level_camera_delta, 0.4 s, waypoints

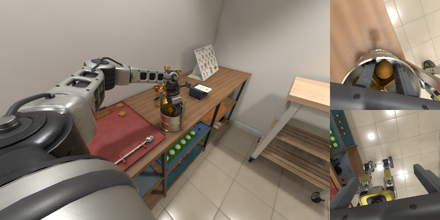R 348 59 32, 0 100 0, 71 0 -71, 110. L 77 421 523, 26 96 -4, 15 -8 -99, 37. Base. Head 45 38. Camera 1313, 0 62 79, 100 0 0

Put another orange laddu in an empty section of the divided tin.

L497472499500502500499 B500500500 E500500
